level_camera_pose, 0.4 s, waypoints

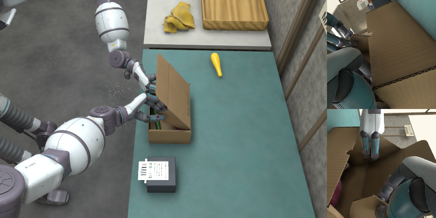R -4 989 684, 85 53 -7, 20 -19 96, 0, tips 21 51 151, 30 69 153, 5 70 154. L 27 1049 890, 99 15 1, -3 14 99, 22, tips 21 -33 153, 30 -75 154, 6 -76 154. Base. Camera 1168, 0 81 58, 100 0 0
R499747421585553493520481596000t500500500i500500500m500500500 L507762473599515501497514599022t500500500i500500500m500500500 B500500500

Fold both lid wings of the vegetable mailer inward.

R499748421584553493520481596000t502512496i500491496m500499499 L507763473599515501497515599020t501498500m500501500
